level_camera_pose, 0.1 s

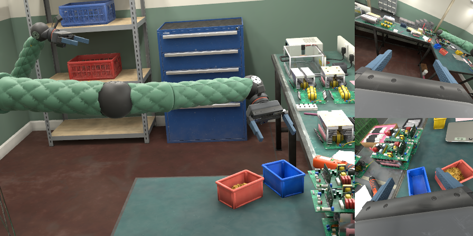R 280 580 1479, 27 57 -78, -94 0 -33, 110. L -473 344 2210, 93 27 -26, -24 -11 -97, 110. Camera 761, -3 32 95, 100 8 0
R570645620527557422406500467110 L382586803593527474476489403110

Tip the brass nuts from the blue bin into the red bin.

R570644620527557422406500467110 L382586803593526474476489403110
